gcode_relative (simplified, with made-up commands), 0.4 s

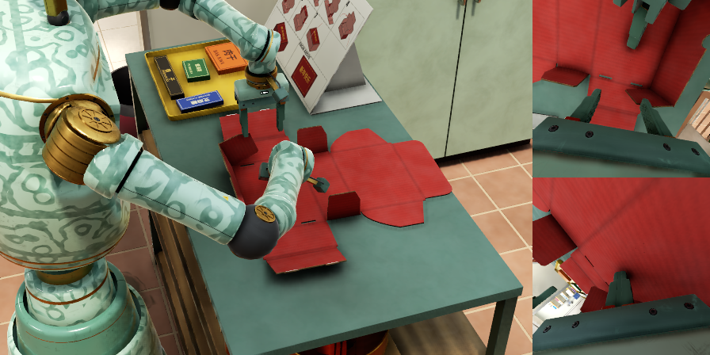R 473 23 17, 3 66 -75, -34 -70 -63, 0. L 479 122 95, 0 -1 -100, -100 2 0, 69. Base. Camera 42 -1409 1228, 22 75 -63, 96 -29 -2

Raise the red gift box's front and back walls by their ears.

T1 G91 G1 X0.0 Y0.0 Z0.0 A0.0 B0.0 C0.0 S0.2
T2 G91 G1 X28.4 Y0.1 Z38.2 A-0.7 B-1.7 C0.1 S69.8
